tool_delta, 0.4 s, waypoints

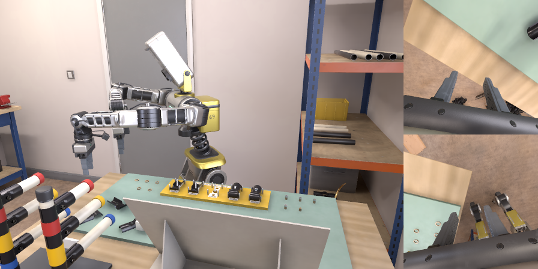R -388 463 1304, 0 100 0, -19 0 98, 50. L -477 478 1113, 0 100 0, 6 0 -100, 50. Base. Camera 582, -1 29 96, 100 2 0

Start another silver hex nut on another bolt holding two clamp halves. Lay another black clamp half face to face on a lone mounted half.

R500500500500500500500 L501500500500500500500 B500500646
